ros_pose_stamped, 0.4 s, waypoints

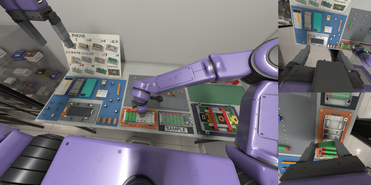R 320 24 871, 1 0 -100, -94 -33 -1, 64. L 406 347 1199, 0 0 -100, 0 -100 0, 94. Base. Head 7 58. Camera 119 9 1383, 53 7 -85, 12 -99 0
right_pose: {position: {x: 0.3195, y: 0.0240, z: 0.8714}, orientation: {x: -0.817, y: 0.577, z: -0.004, w: 0.002}}
right_gripper: {position: 0.0636}
left_pose: {position: {x: 0.4062, y: 0.3465, z: 1.1988}, orientation: {x: -1.000, y: 0.000, z: 0.000, w: 0.000}}
left_gripper: {position: 0.0940}
base: {forward: 0.0000, left: 0.0000, turn_left: 0.000}
head: {pan: 0.124, tilt: 1.011}

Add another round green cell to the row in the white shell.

right_pose: {position: {x: 0.2915, y: 0.0316, z: 0.8620}, orientation: {x: -0.721, y: 0.693, z: -0.002, w: -0.002}}
right_gripper: {position: 0.0536}
left_pose: {position: {x: 0.4061, y: 0.3466, z: 1.1987}, orientation: {x: -1.000, y: 0.000, z: 0.000, w: 0.000}}
base: {forward: -0.0002, left: 0.0000, turn_left: 0.000}
